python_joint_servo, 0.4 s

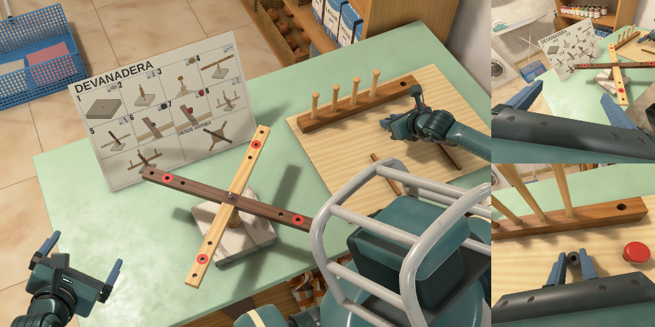R joints 41 65 -54 96 -131 39 30, 579 -374 29, 72 9 -69, 13 -99 0, 25. L joints -8 60 63 116 103 -91 140, 359 439 336, 76 -44 -48, -63 -69 -36, 110. Torso joints 345. Base. Camera -190 323 1291, 53 -19 -83, -39 -92 -4
right.servo_j([0.723, 1.140, -0.948, 1.671, -2.279, 0.684, 0.518])
right.gripper.move(0.025)
left.servo_j([-0.141, 1.055, 1.108, 2.031, 1.801, -1.586, 2.442])
left.gripper.move(0.110)
torso.move(0.345)
base.move(0.000, 0.000, 0.000)

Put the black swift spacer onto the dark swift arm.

right.servo_j([0.776, 1.162, -0.941, 1.788, -2.240, 0.764, 0.513])
right.gripper.move(0.000)
